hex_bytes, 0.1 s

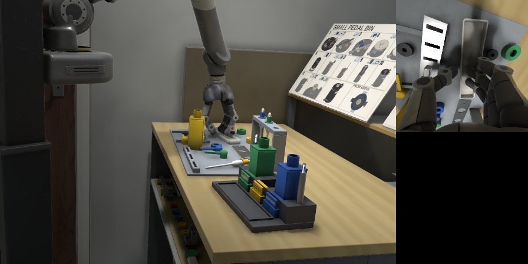R 101 371 1570, 10 99 3, 93 -11 34, 19, tips 0 -22 176, 30 20 178, 0 20 178, -30 20 178. Base. Camera 1234, 2 24 97, 100 -6 0

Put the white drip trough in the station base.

8007FF824800800800DF1800800800800800800800800800800800800800800800
